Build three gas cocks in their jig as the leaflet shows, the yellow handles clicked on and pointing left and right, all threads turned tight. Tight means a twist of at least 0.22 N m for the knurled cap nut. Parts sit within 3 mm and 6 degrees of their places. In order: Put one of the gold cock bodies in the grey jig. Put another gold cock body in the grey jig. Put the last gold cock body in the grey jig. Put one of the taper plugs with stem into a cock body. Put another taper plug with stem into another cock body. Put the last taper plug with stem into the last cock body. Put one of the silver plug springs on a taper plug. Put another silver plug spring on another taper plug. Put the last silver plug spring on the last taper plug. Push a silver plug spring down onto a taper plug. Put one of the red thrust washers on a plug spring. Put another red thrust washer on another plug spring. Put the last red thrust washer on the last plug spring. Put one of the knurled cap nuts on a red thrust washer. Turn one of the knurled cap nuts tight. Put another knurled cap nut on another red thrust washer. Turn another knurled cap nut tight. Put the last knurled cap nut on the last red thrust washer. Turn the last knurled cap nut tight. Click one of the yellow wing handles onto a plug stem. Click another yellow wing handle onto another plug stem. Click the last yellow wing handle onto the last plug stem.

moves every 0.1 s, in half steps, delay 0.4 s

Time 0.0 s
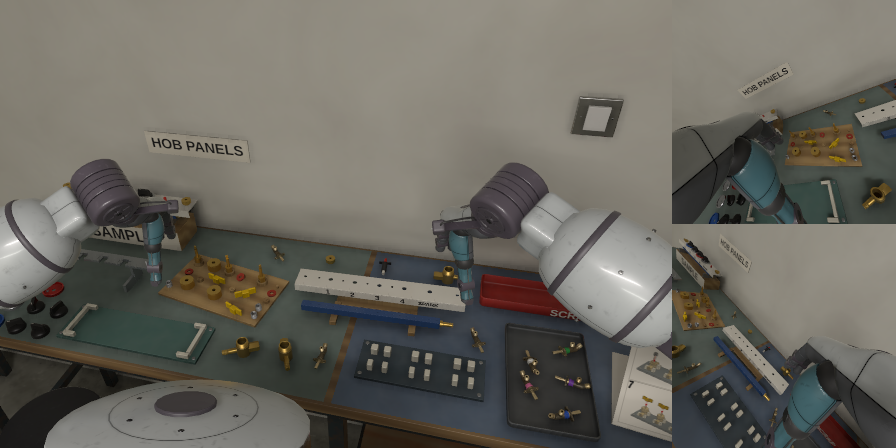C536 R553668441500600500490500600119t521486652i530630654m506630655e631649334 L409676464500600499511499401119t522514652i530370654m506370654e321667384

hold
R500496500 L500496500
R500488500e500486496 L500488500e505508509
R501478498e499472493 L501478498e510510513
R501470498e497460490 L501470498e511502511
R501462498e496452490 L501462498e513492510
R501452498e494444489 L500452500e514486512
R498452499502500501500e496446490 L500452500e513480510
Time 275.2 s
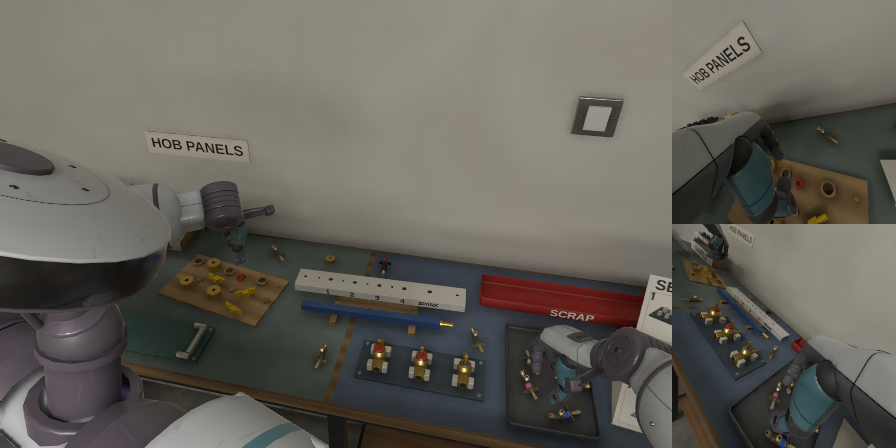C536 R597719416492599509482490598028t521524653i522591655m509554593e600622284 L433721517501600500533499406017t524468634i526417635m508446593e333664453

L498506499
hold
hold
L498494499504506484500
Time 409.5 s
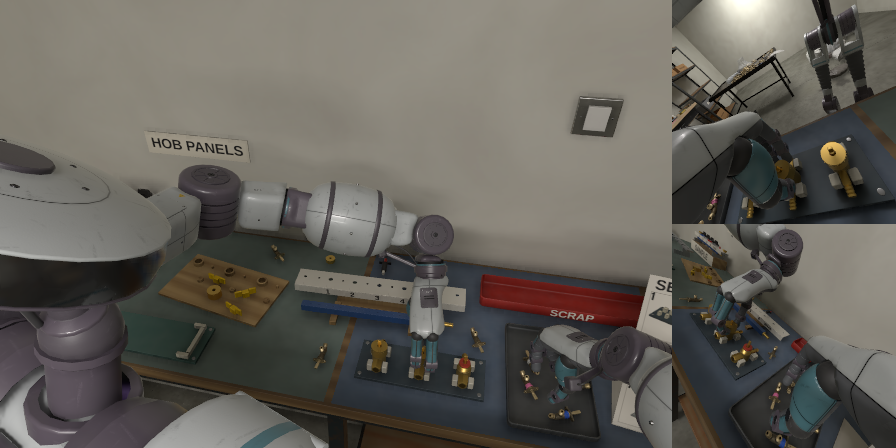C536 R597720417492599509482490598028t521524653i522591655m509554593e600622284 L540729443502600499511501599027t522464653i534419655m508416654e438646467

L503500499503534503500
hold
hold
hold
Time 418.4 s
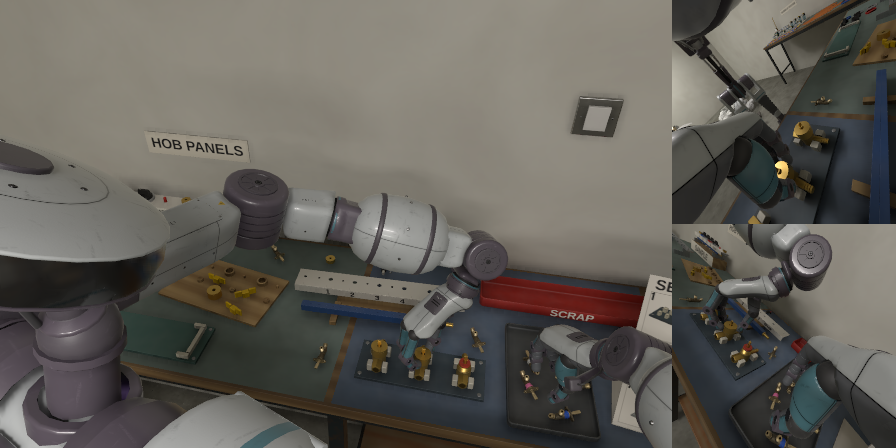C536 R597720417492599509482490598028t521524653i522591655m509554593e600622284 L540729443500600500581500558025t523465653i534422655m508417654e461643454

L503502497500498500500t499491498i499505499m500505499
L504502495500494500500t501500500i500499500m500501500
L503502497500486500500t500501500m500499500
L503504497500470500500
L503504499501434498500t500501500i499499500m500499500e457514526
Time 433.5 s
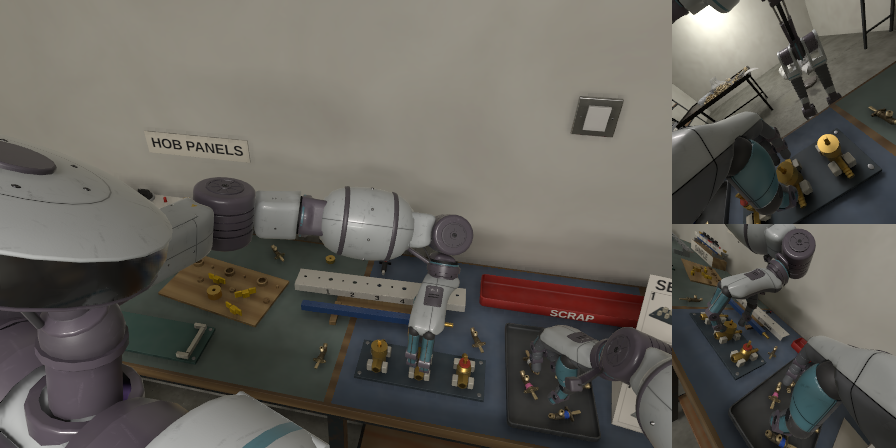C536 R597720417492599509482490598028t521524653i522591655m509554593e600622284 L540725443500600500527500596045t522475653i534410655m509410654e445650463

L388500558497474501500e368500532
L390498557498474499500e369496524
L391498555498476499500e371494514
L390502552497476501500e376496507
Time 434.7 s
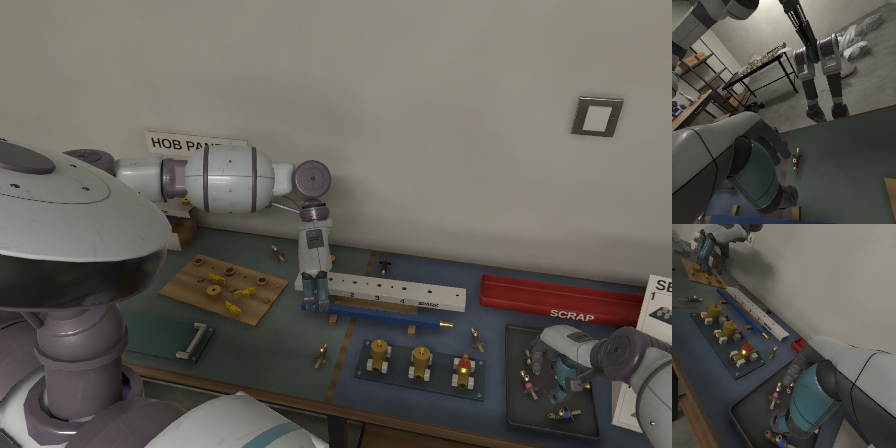C536 R597719417492599509482489598028t521524653i522591655m509554593e600622284 L481712473501600501480499598045t522475653i534410655m509410654e375640475

L391502555499474502500e412486466
L390498557500474500500e416486461
L391498555500476500500e422488459
L394514552500476500500e435492465
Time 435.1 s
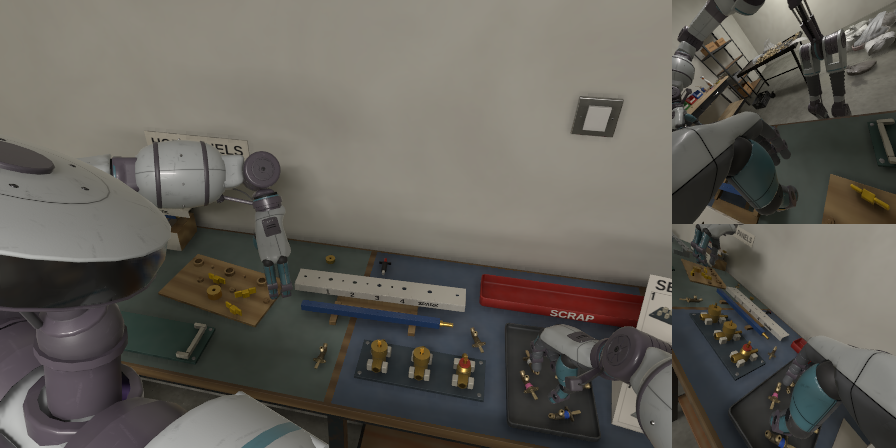C536 R597719417492599509482489598028t521524653i522591655m509554593e600622284 L458712484500600501462499593045t522475653i534410655m509410654e352637469

L402534549499478502500e448496470
L427552537499484502500
L463558522500490500500
L489552506
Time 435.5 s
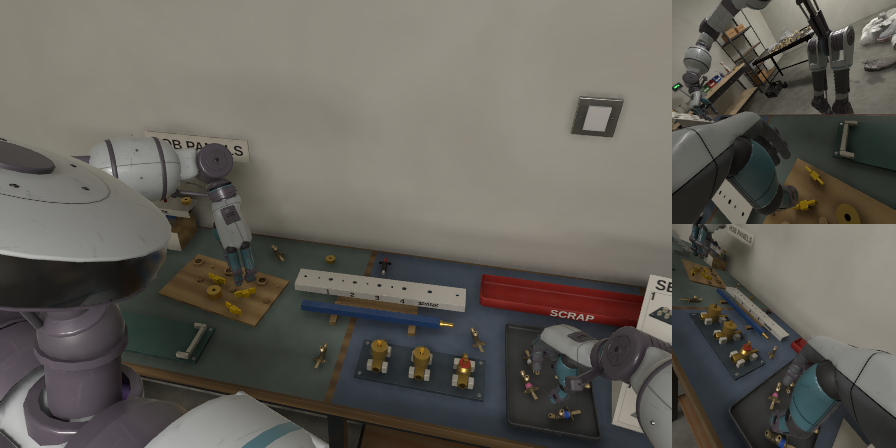C536 R597719417492599509482490598028t521524653i522591655m509554593e600622284 L435712495501600501446500584045t522475653i534410655m509410654e334635461

L499532502
L503514499
hold
hold
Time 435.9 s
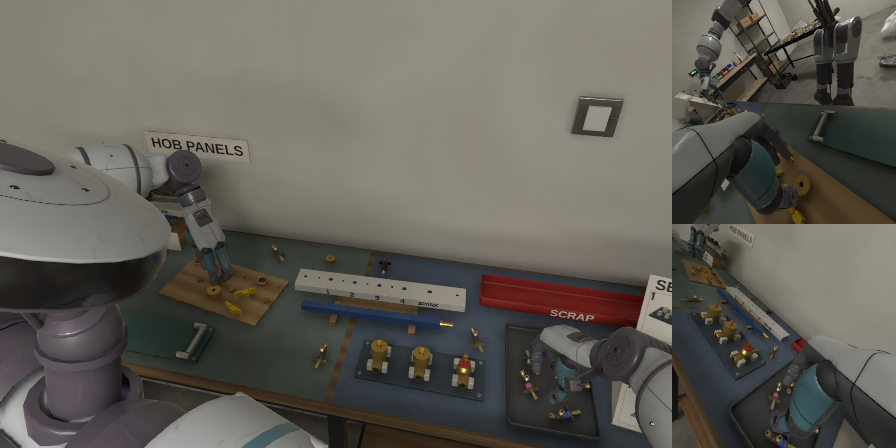C536 R597719416493599509482490598028t521524653i522591655m509554593e600622284 L419721502500600500436500577045t522475653i534410655m509410654e327636457

hold
L497502501
L494518500
L492534499
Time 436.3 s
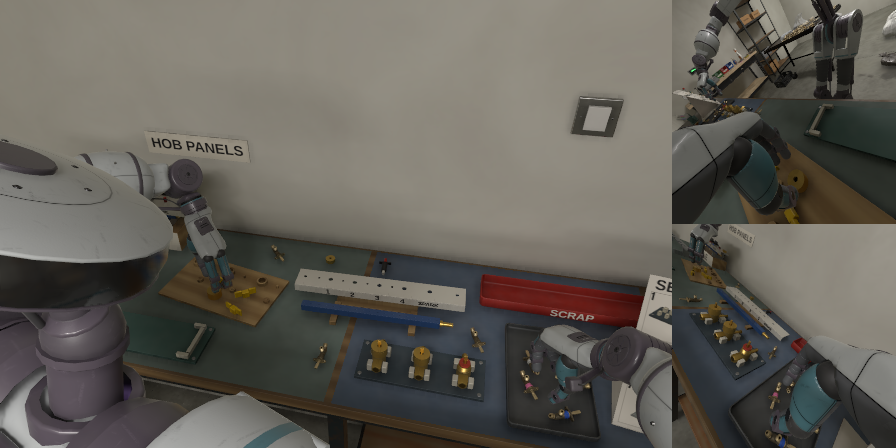C536 R597720416492599509482490598028t521524653i522591655m509554593e600622284 L419726503500600500435500576045t522475653i534410655m509410654e328637457

L492544499
L496544500
L500532500
L501516498
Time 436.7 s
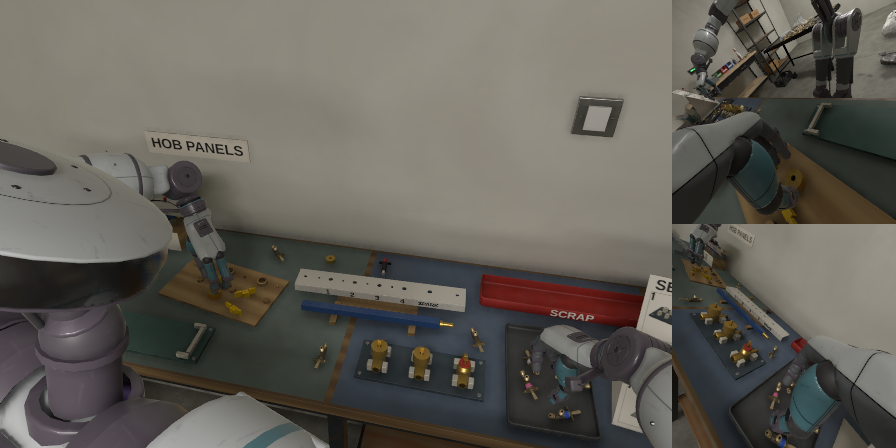C536 R597720416492599509482490598028t521524653i522591655m509554593e600622284 L418728502500600500435500576045t522475653i534410655m509410654e328637457

L500504500
hold
hold
hold
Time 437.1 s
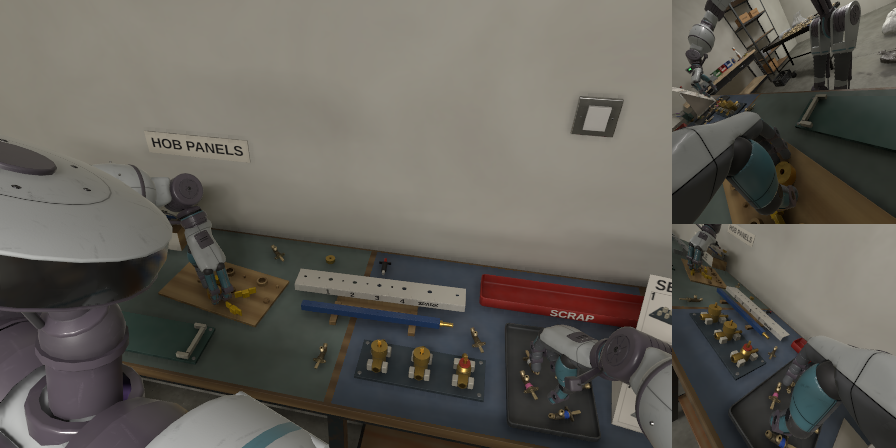C536 R597720417492599509482490598028t521524653i522591655m509554593e600622284 L418736502500600500435500576045t522475653i534410655m509410654e329640457

Lt500499500i500503500m500501500
Lt500496500i500506500m500505500
hold
Lt500496500i500507499m500505500
Lt500496500i500507499m500505500
Li500506500m500505500
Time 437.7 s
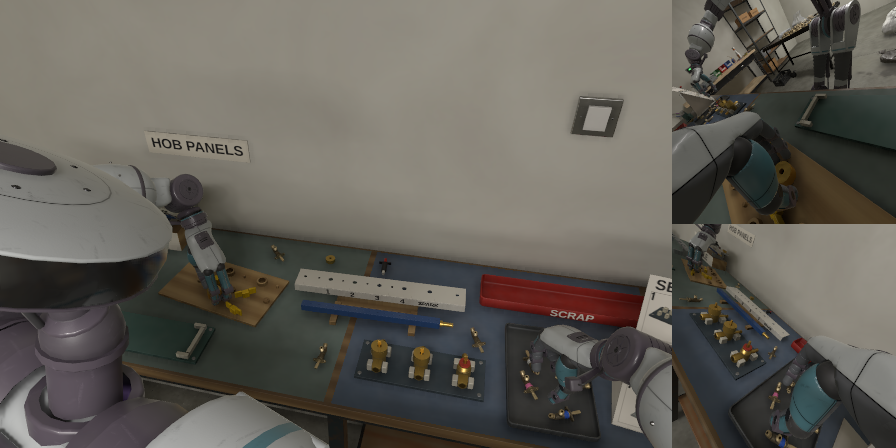C536 R597720416492599509482490598028t521524653i522591655m509554593e600622284 L418736502500600500435500576044t522474653i534411655m509410654e329641457

Lt499496500i500504500m501500500
Lt499500500i500499500m501500500
Lt500495499i499501499m500503499
Lt501490498i499504499m499506498
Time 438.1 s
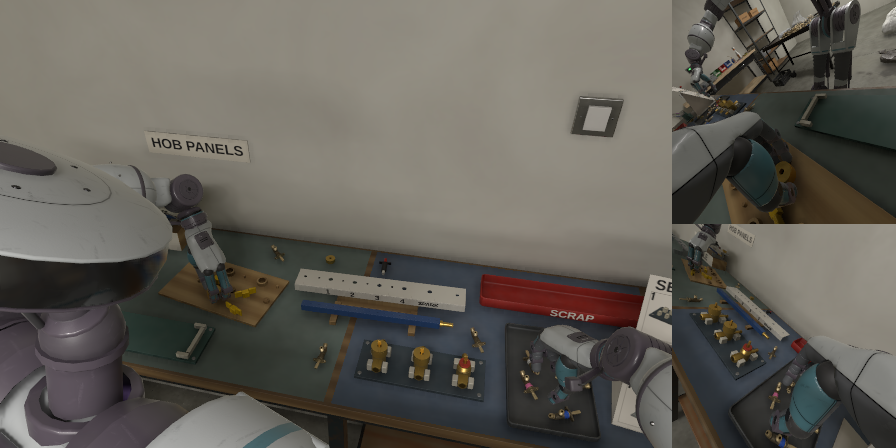C536 R597720416492599509482490598028t521524653i522591655m509554593e600622284 L418736502500600500435500576032t522470653i534419654m509417655e329641457

Lt501491498
Lt501491498i499505499m500506498
Lt501490498i499505499
L500496500
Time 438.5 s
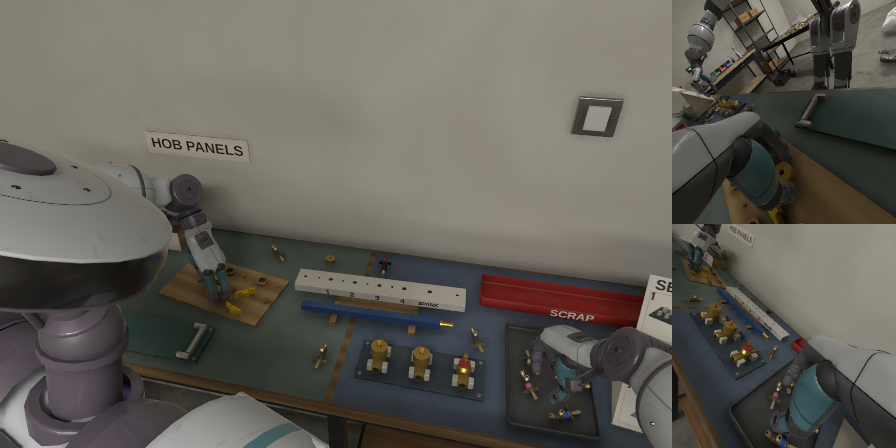C536 R597720416492599509482490598028t521524653i522591655m509554593e600622284 L418736502500600500435500576030t521468653i534420654m509417655e329641457

L500486500e499488502
L500464500t501489498
L503440499500498500500
L511412494500494500500i499505498m499506498
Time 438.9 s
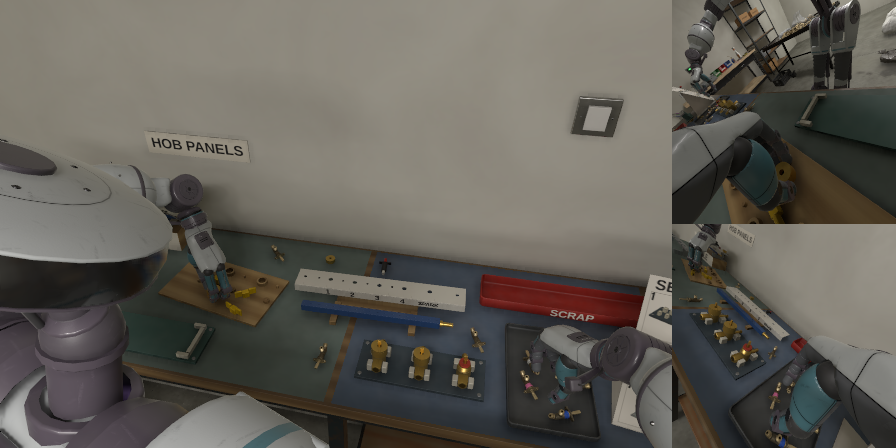C536 R597720416492599509482490598028t521524653i522591655m509554593e600622284 L418736502500600500435500576028t521468653i533421654m509418654e329641457

L524398488500488500500t502488497i499506498m499507498
L557418472500474500500t502487497e489474495
L587456456499460502500e496486498
L608484447500452500500e505496504
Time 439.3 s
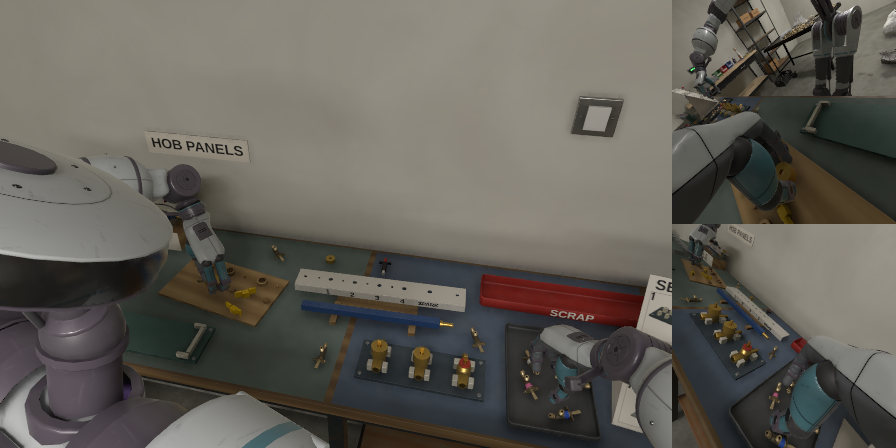C536 R597720417492599509482490598028t521524653i522591655m509554593e600622284 L418727502500600500435500576028t521467653i533421655m509418654e327638457

L614496448499448497500e508502506
L615500446499448497500e517502511
L613498445502448496500e524500516
L609500445502450496500e533502520
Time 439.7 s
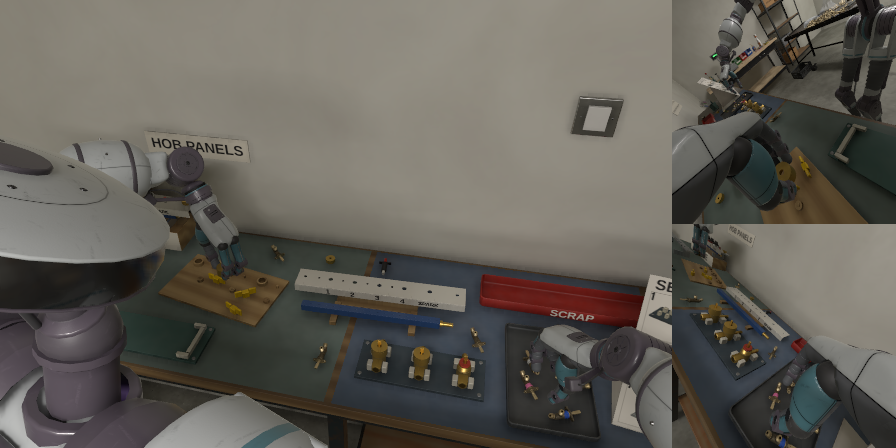C536 R597719416492599509482490598028t521524653i522591655m509554593e600622284 L431713496499600501420498560027t522467653i533421654m508419654e325633455

L606500448502452496500e540504523
L602498451502454496500e550502527
L598504451502456496500e555514529
L598502451502456496500e564526528
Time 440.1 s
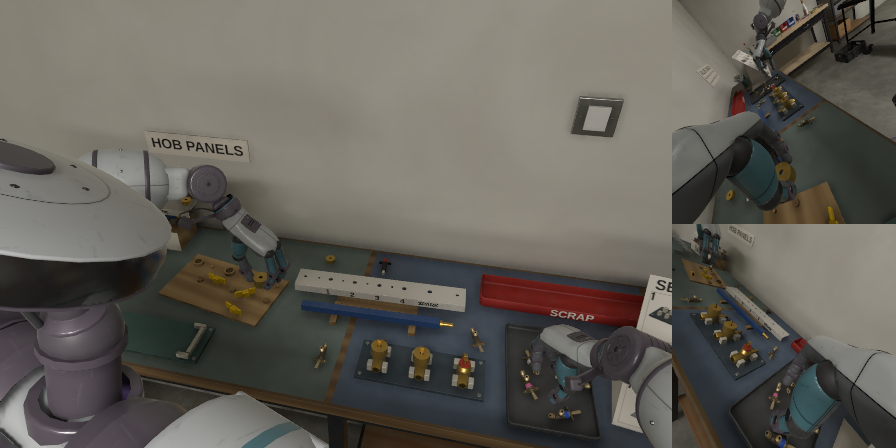C536 R597720416492599509482490598028t521524653i522591655m509554593e600622284 L455713485498600500404498527027t522467653i533421654m508419654e329633458

L600500452502456496500e574532530
L602498451501454498500e588532532
L606504448501452498500t500487497e608542531
L614500448501450498500e627548528
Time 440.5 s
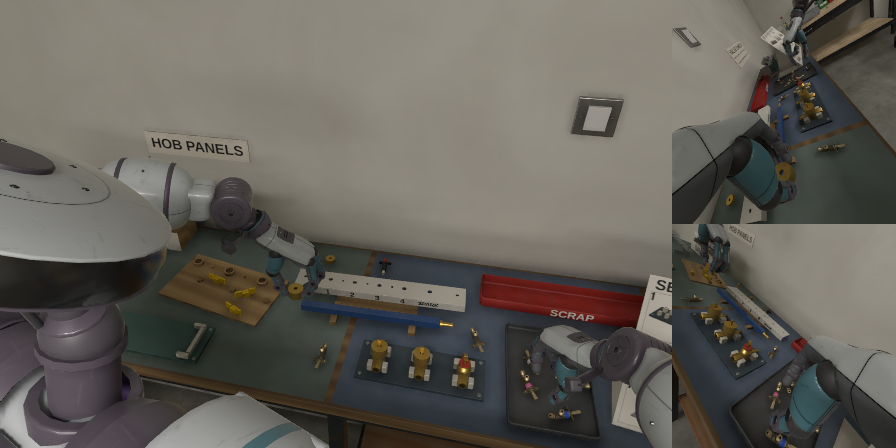C536 R597720416492599509482490598028t521524653i522591655m509554593e600622284 L476713475499600500400499494027t522467653i533421654m508419654e339634464

L616502444503448499500e644550524
L616500444503448499500e655550516
L616500444503448499500e666546506
L616500444503448499500e674542493
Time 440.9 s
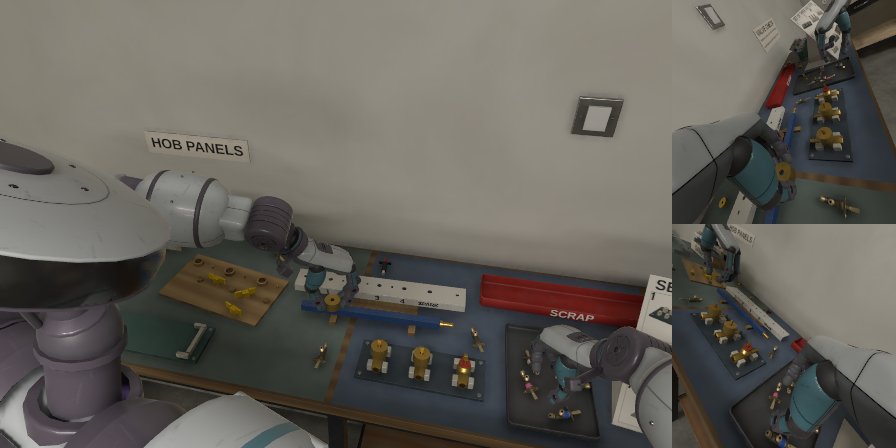C536 R597719417493599509482490598028t521524653i522591655m509554593e600622284 L497713465499600499408499461027t522467653i533421654m508419654e357641471

L616502444503448499500e679538480
L617502442502448501500e680536466
L616504444502448501500e678532450
L609506445502450501500e665528440
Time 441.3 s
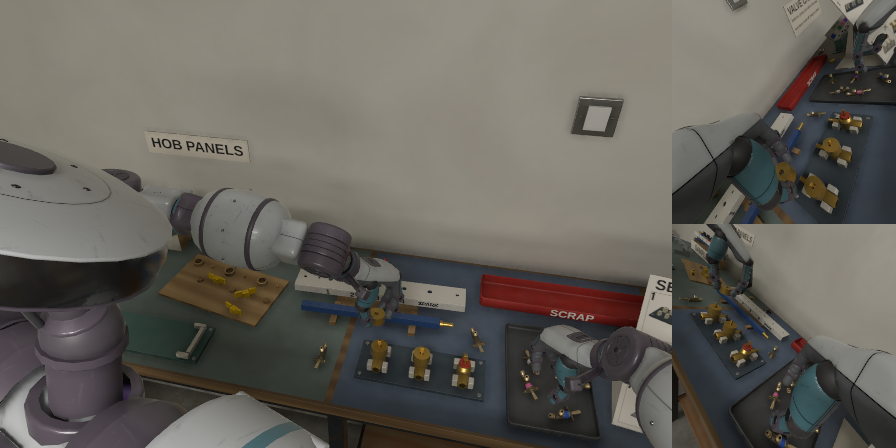C536 R597720417492599509482490598028t521524653i522591655m509554593e600622284 L520713455500600499428499430027t521467653i533421654m508419654e388650474

L585516455503460499500e629526445
L558524470504472502500
L529524486502486501500
L511516494
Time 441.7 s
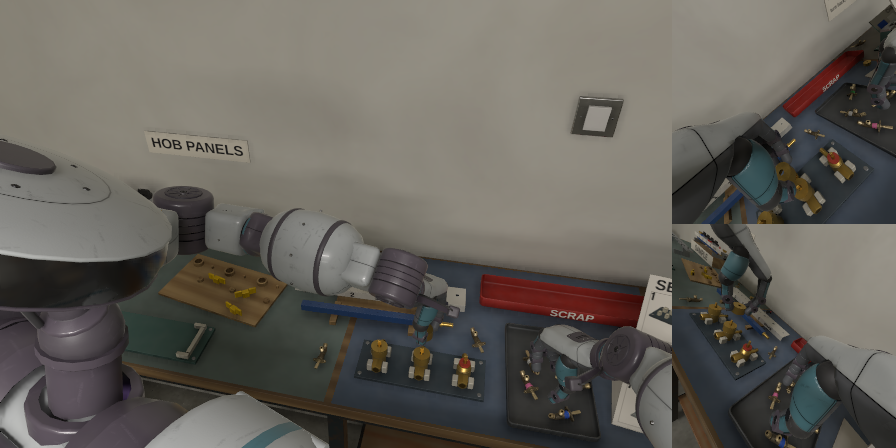C536 R597719417492599509482490598028t521524653i522591655m509554593e600622284 L544713444500600499458499409027t521467653i533421654m508419654e424658468

L501512498
hold
hold
hold
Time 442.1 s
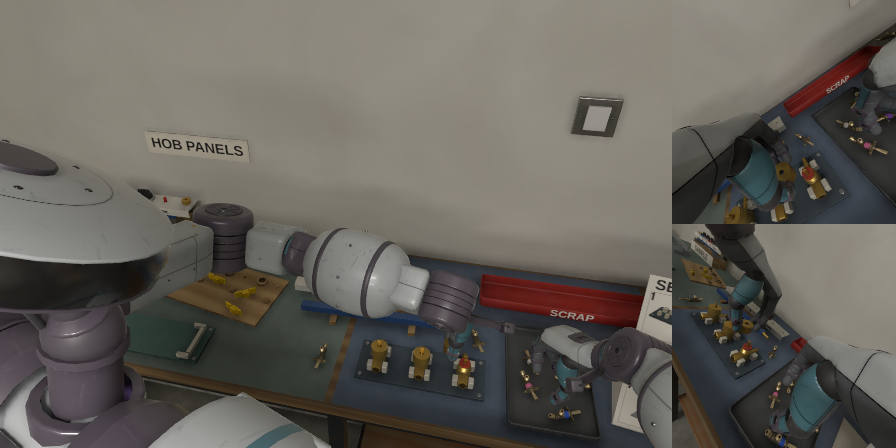C536 R597720416492599509482490598028t521524653i522591655m509554593e600622284 L555717438499600500475499403027t521467653i533421654m508419654e443662459

hold
hold
hold
L500500500
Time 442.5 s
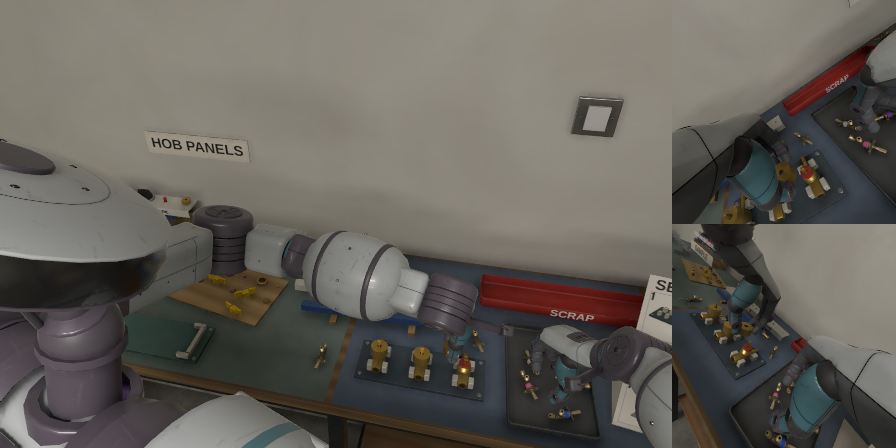C536 R597720416492599509482490598028t521524653i522591655m509554593e600622284 L555718438500600500475500403027t521467653i533421654m508419654e443663459

L503500499
L512500496
L523502496
L533508494
L533516492
L522520494
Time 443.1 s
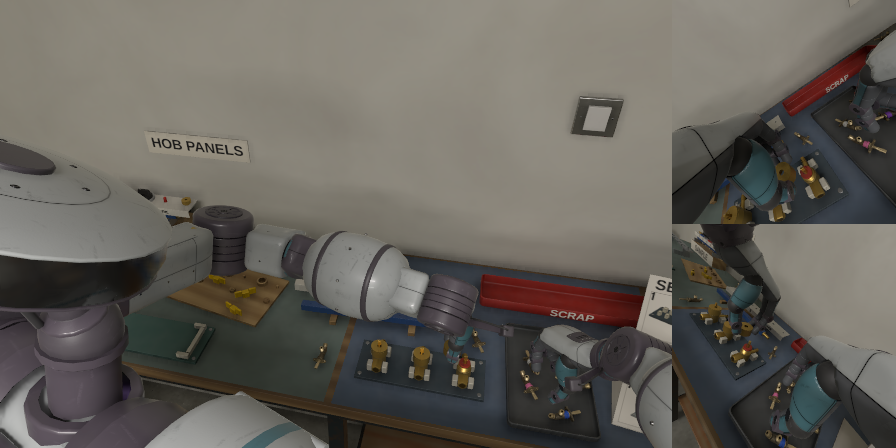C536 R597720416492599509482490598028t521524653i522591655m509554593e600622284 L555718438500600500474500403027t521467653i533421654m508419654e444663459

L507518499e507502494
L500512500
L499504502501498498500
hold
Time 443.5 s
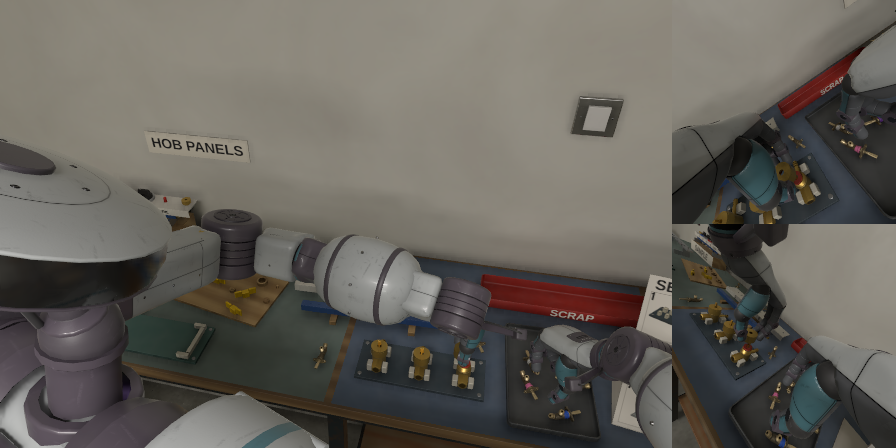C536 R597720416492599509482490598028t521524653i522591655m509554593e600622284 L561720437499600500474500403027t521467653i533421654m508419654e449664456

hold
L500500500
hold
hold
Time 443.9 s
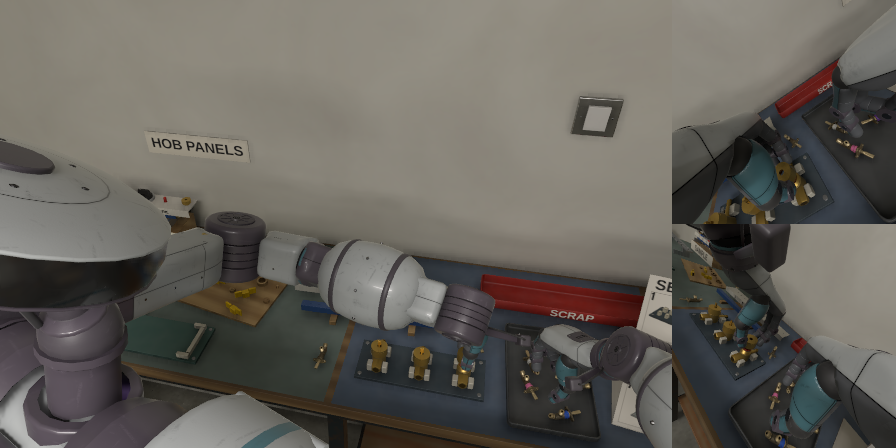C536 R597720417492599509482490598028t521524653i522591655m509554593e600622284 L562723437500600500475500403027t521467653i533421654m508419654e449665455

hold
hold
L500500500
L500502500
L500506500
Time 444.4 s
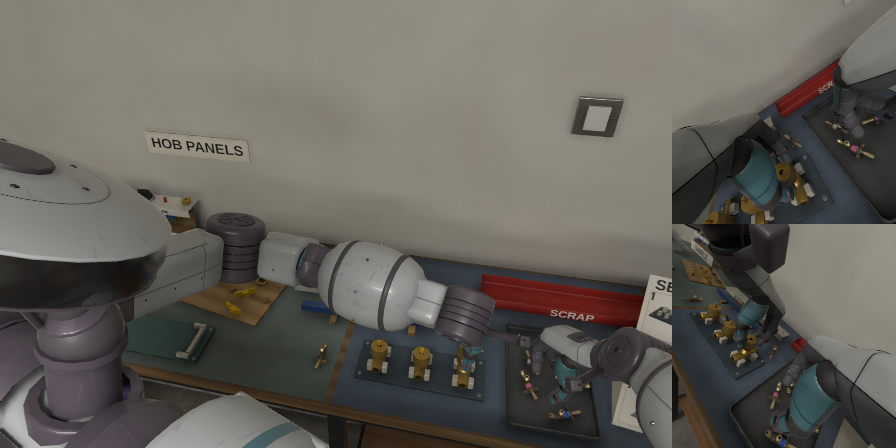C536 R597720416492599509482490598028t521524653i522591655m509554593e600622284 L562723437500600500475500403027t521467653i533421654m508419654e449665455

L499510502
L501510503
L501510503
L500512500
L500512500
L500512500
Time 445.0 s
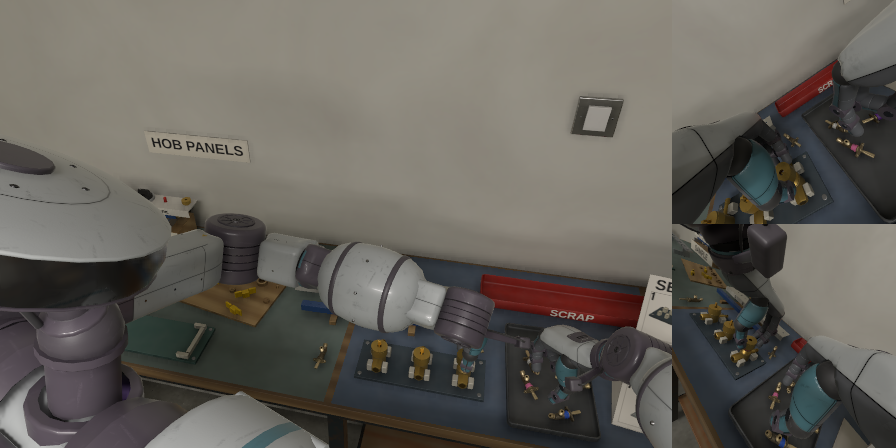C536 R597720416492599509482490598028t521524653i522591655m509554593e600622284 L562724437500600500475500403027t521467653i533421654m508419654e449666455

L500510500
L500508500
L500504500
hold
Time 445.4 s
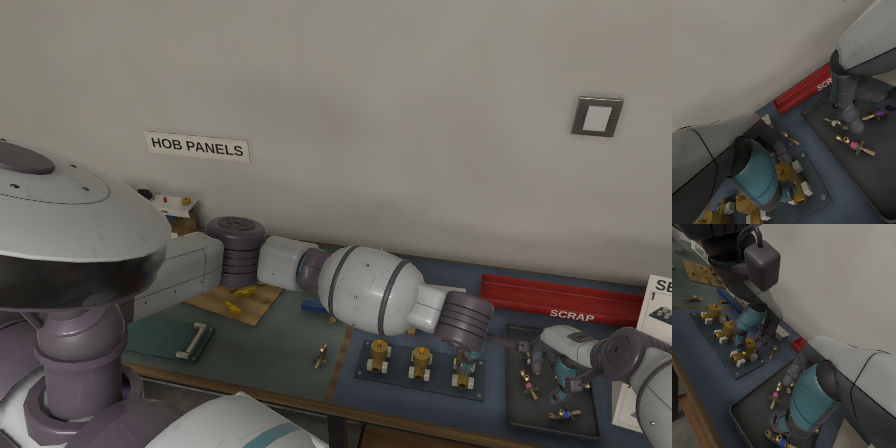C536 R597720416492599509482490598028t521524653i522591655m509554593e600622284 L562727437500600500475500403027t521467653i533421654m508419654e449667454

hold
L500500500
hold
hold
hold
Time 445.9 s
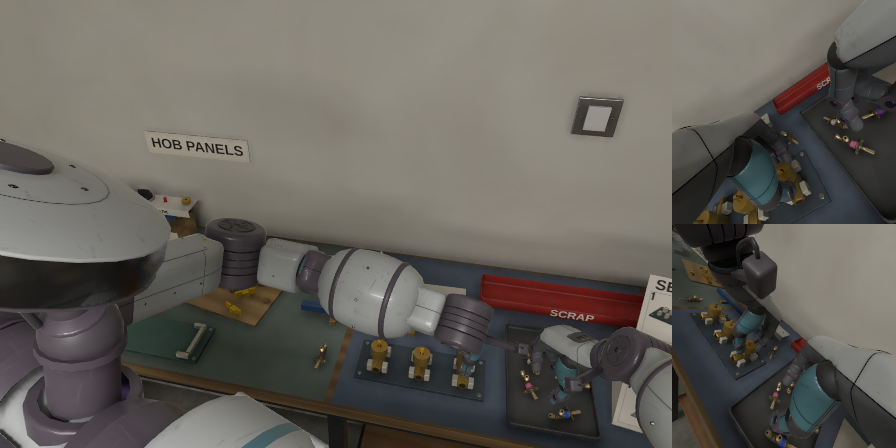C536 R597720416492599509482490598028t521524653i522591655m509554593e600622284 L562728437500600500475500403027t521467653i533421654m508419654e449668454

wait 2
L498500499500516500500t501485496i500507498m500508497
L498500499500536500500
L498502499500570500500e444472542
L498502499499600502500
L496502498500610500500e420456552
L496502500498608499500
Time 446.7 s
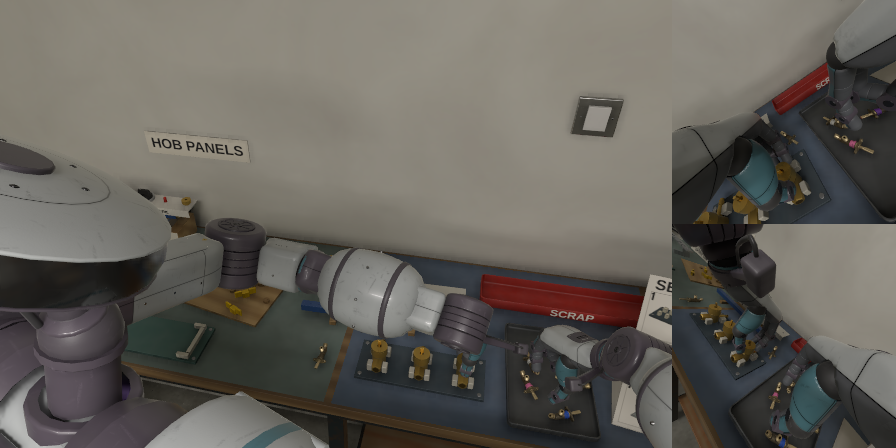C536 R597720416492599509482490598028t521524653i522591655m509554593e600622284 L562728437500600500472500404027t522467653i533421654m508419654e448667454

L497502501498594499500
L497504501498580499500e471458523
L497504501497570501500e490442520
L497504501497566501500
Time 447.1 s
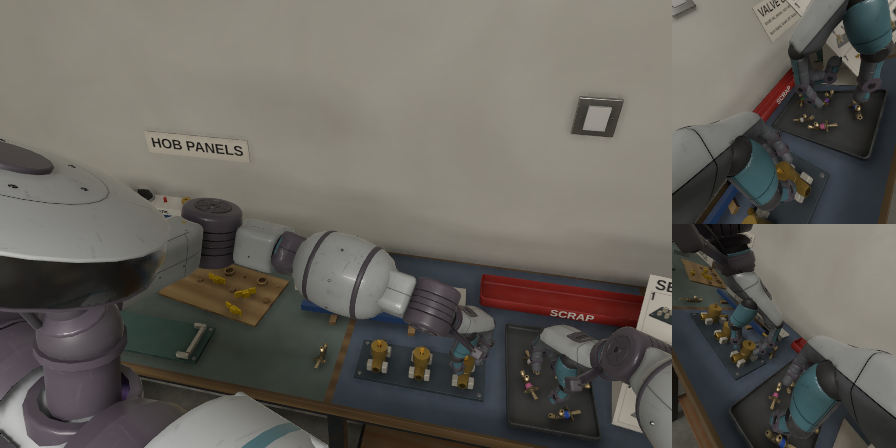C536 R597720416492599509482490598028t521524653i522591655m509554593e600622284 L562728437499600501421500438027t522467653i535421654m508419654e436660463

L497504503497562501500
L497504503497560501500
L498504504497558501500
L499504502497558501500
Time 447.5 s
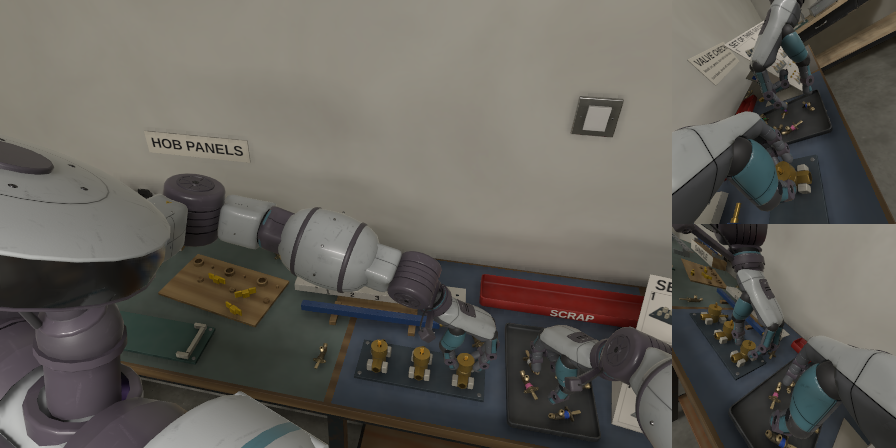C536 R597720416492599509482490598028t521524653i522591655m509554593e600622284 L562728437499600502400499494026t522466653i535421654m508418654e429650469

L499504502499564502500e522556479
L498504504499568502500
L499504502499572502500
L498504504499580502500
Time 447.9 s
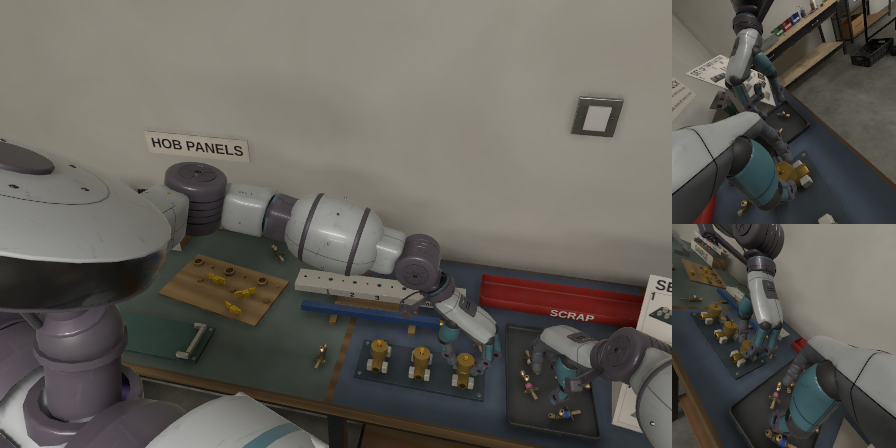C536 R597720416492599509482490598028t521524653i522591655m509554593e600622284 L562728437500600501407500537026t522466653i535421654m508418654e431647469

L499504502501592503500
L499504502500600504500e610490442
L501504503502610505500
L501504503502610505500
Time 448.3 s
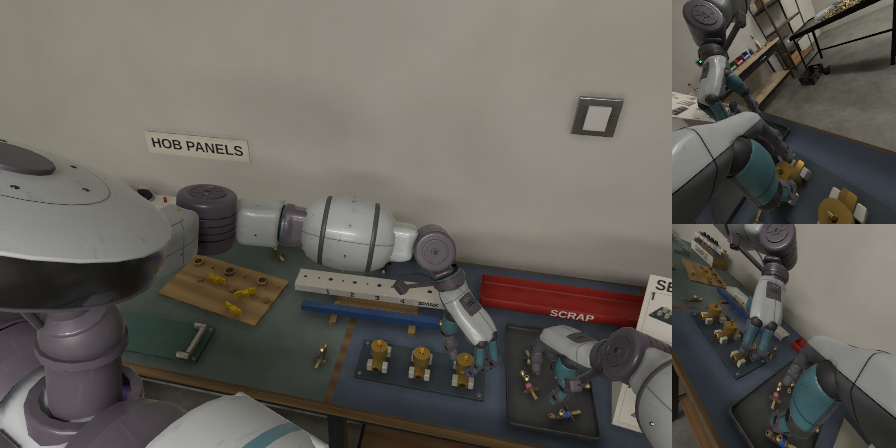C536 R597720416492599509482490598028t521524653i522591655m509554593e600622284 L561728437500600500434500575026t522466653i535421654m508418654e437656464

L500504500500598504500e608474426
L500502500501574503500
L500502500503540503500
hold
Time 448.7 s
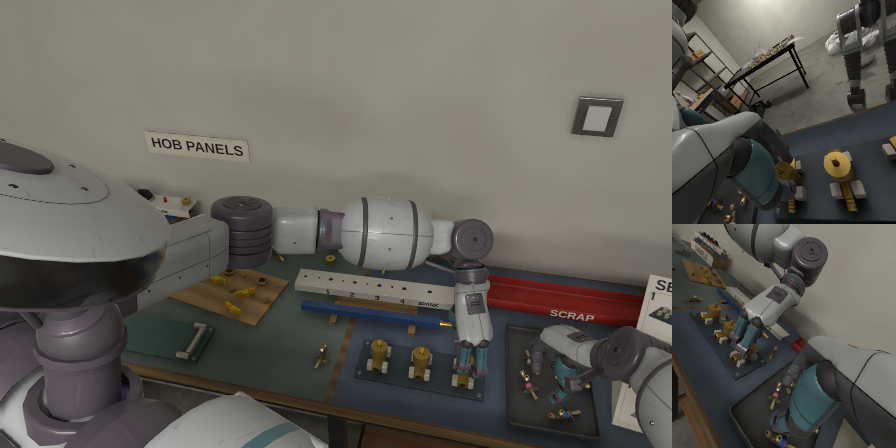C536 R597719417493599509482490598028t521524653i522591655m509554593e600622284 L561728438501600500498500600026t522466652i535421654m508418654e458656453

hold
hold
L500500500500500500500
hold
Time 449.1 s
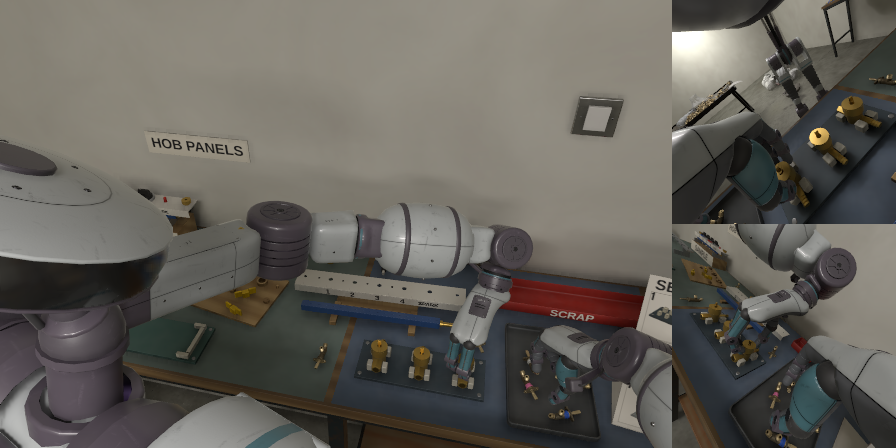C536 R597720416492599509482490598028t521524653i522591655m509554593e600622284 L561728438501600499549500587026t522467653i535422654m508419654e473652443

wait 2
L500502500500498500500t499490498i499505499m500506498
L500504500502494501500t500497500i500501500m500502500
L500504500502486501500t500501500i500499500m500499500
L499504502500472500500
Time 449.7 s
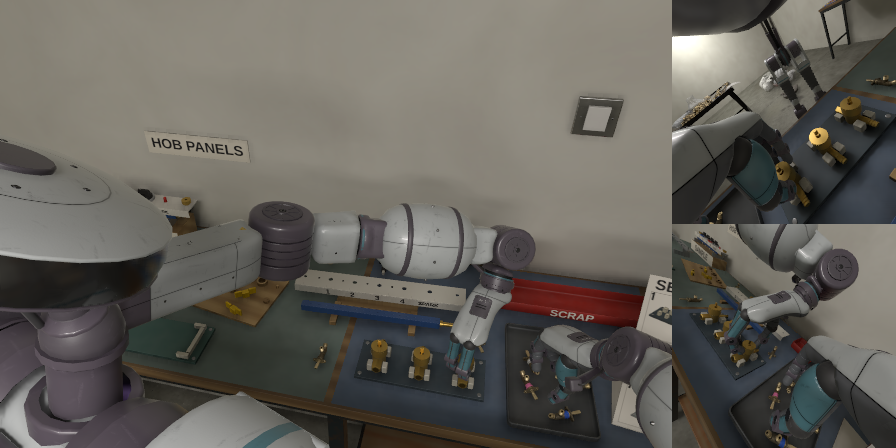C536 R597720416492599509482490598028t521524653i522591655m509554593e600622284 L561728438500600500549500587026t522467653i535422654m508419654e474652442

L499504502500436500500i500499500m500499500e437518548
L499504502501402498500t501500500i500499500m500499500
L498500504499388497500t501503500i500496500m500497500e377524579
L497498503498388495500t501504500i500496500m500496500
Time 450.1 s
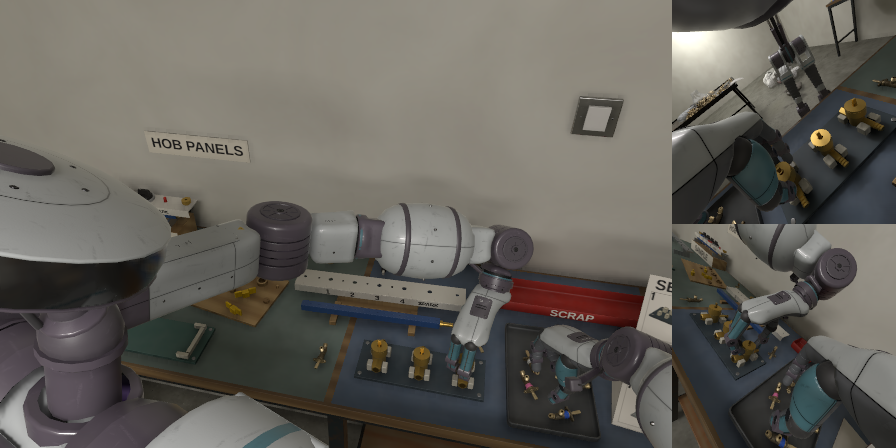C536 R597719416492599509482490598028t521524653i522591655m509554593e600622284 L561728437500600501543500590029t522468653i535421654m508418654e473652443

L499496502498398495500t500503500i500496500e387504560
L499498497498408495500t499500500e406488550
L501498498498416495500i500500499m500500499e426468543
L499500497498426495500t500499500i500501500
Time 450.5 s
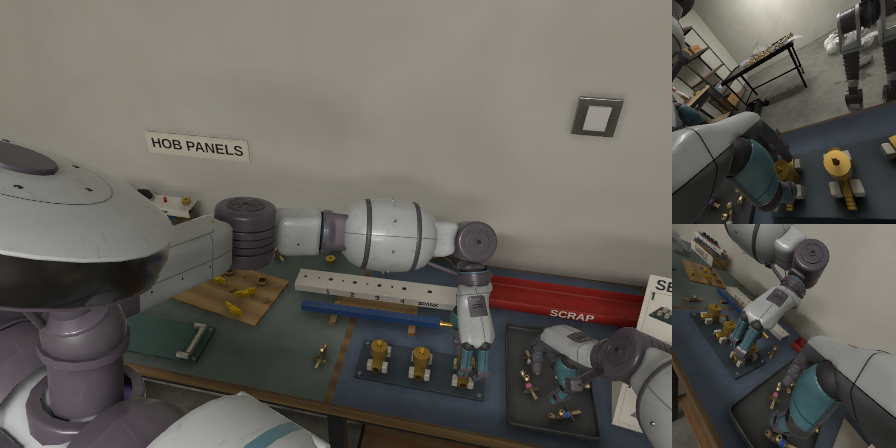C536 R597720417492599509482490598028t521524653i522591655m509554593e600622284 L561729438498600502478498598034t523470653i535418654m508415655e456656455

L499500497497434497500i499498500
L499498497499438497500t499500500
L499498497499438497500t499500500m500500501e472496510
L501498498501438498500
